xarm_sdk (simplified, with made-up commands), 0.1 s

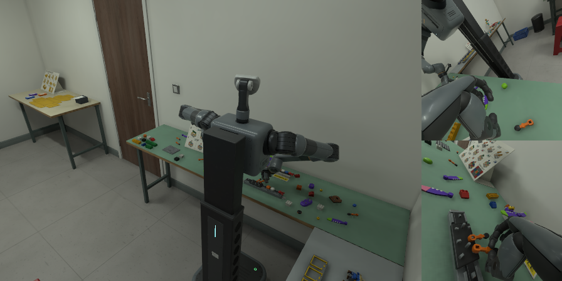R 392 -7 819, -1 4 -100, 76 65 1, 0, tips 17 33 108, 24 50 109, 6 45 64, -14 43 57. L 397 522 923, -2 -1 -100, 59 80 -2, 13, tips 17 -26 108, 26 -67 109, 6 -44 74, -13 -40 67. Base. Camera -989 -595 1889, 71 54 -46, 61 -80 0
right.set_servo_cartesian([391.9, -7.3, 819.3, 179.2, -2.1, 130.7])
right.set_gripper_position(0)
right.move_thumb(17.0, 32.8, 107.5)
right.move_index(24.1, 49.6, 108.7)
right.move_middle(5.6, 44.9, 63.5)
right.move_ring(-13.6, 43.1, 56.7)
left.set_servo_cartesian([397.5, 521.8, 923.1, -178.8, -0.5, 143.5])
left.set_gripper_position(118)
left.move_thumb(17.1, -25.6, 107.7)
left.move_index(25.8, -67.2, 108.7)
left.move_middle(5.6, -43.6, 74.5)
left.move_ring(-13.1, -40.2, 66.8)
base.move(0.0, 0.0, 0.0)

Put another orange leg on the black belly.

right.set_servo_cartesian([391.9, -7.5, 816.3, 179.1, -2.1, 130.7])
right.move_thumb(19.5, 40.2, 105.1)
right.move_index(23.2, 41.0, 102.8)
right.move_middle(5.6, 44.3, 64.1)
right.move_ring(-13.5, 43.2, 56.7)
left.set_servo_cartesian([397.8, 521.5, 923.0, -178.8, -0.5, 143.5])
left.set_gripper_position(122)
left.move_thumb(17.2, -25.0, 108.2)
left.move_index(25.4, -67.1, 108.5)
left.move_middle(5.6, -43.7, 73.9)
left.move_ring(-13.1, -40.2, 66.9)
